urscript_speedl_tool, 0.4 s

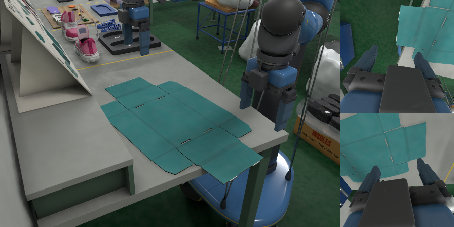R -104 364 916, 0 100 0, -56 0 83, 94. L 210 394 585, 0 100 0, -57 0 83, 94. Base. Camera 558, 0 56 83, 100 0 0

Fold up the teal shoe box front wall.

speedl(in_tool([-0.027, -0.017, 0.017, 0.02, -0.01, -0.17]), a=5) # right
rq_move(33) # right
speedl(in_tool([0.010, 0.033, 0.010, -0.05, 0.00, 0.17]), a=5) # left
rq_move(33) # left
set_base([0.000, 0.000, 0.000])
